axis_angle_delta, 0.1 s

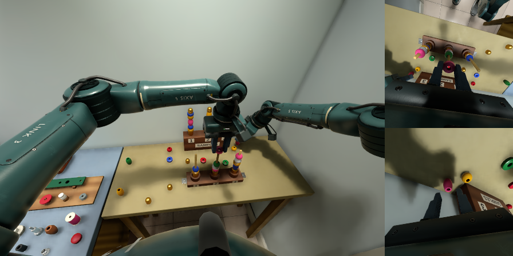R 643 -166 835, 22 34 -91, -84 54 0, 35. L 439 -46 965, 0 0 -100, -21 98 0, 26. Base. Camera 113 9 1328, 75 8 -65, 11 -99 0

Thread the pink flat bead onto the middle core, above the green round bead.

right position: 0.0 0.0 -1.3; rotation: 0.87 0.18 -0.46 0.1
left position: 0.0 0.0 -1.2; rotation: -0.16 -0.98 -0.09 0.1; gripper: 2.1
base: 0.0 0.0 0.0
